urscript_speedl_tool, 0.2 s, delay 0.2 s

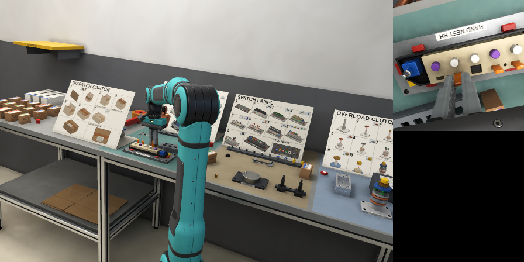R -160 536 1390, 0 100 0, -91 1 41, 11. Base. Camera 601, 3 32 95, 100 -9 0

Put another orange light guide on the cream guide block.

speedl(in_tool([0.001, 0.000, 0.021, 0.00, 0.00, 0.00]), a=5)
rq_move(255)
set_base([0.000, 0.000, 0.00])
